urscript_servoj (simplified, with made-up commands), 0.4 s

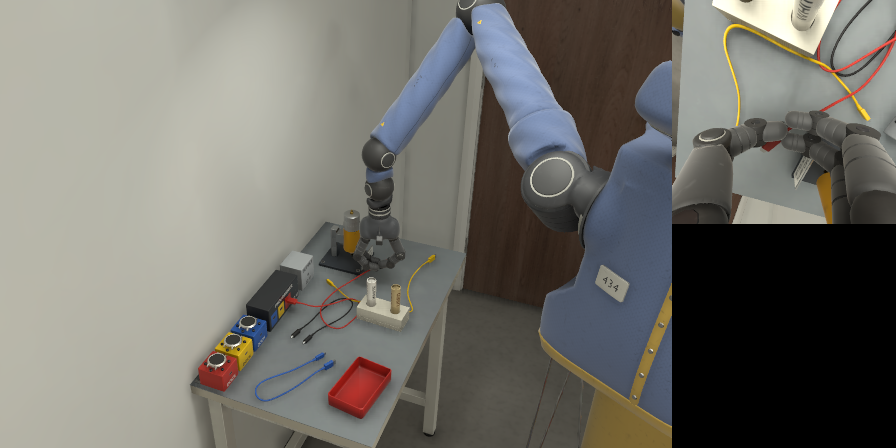R joints 47 128 -100 124 -40 -1 127, 88 -764 72, -2 1 -100, 72 -70 -2, 0, tips 0 -8 158, 15 10 159, -15 8 160. Torso joints 746. Base. Camera 1133 431 1243, -50 -67 -54, -79 61 -2
servoj([0.8244, 2.2426, -1.7419, 2.1698, -0.7010, -0.0145, 2.2194])
rq_move(255)
set_thumb([0.000, -0.008, 0.158])
set_index([0.015, 0.010, 0.159])
set_middle([-0.015, 0.008, 0.160])
set_torso([0.746])
set_base([0.000, 0.000, 0.0000])

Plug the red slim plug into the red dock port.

servoj([0.7523, 2.3572, -1.5737, 2.2217, -0.7628, 0.0605, 1.9682])
set_thumb([0.000, -0.006, 0.157])
set_middle([-0.015, 0.005, 0.159])
set_base([0.000, 0.000, 0.0012])
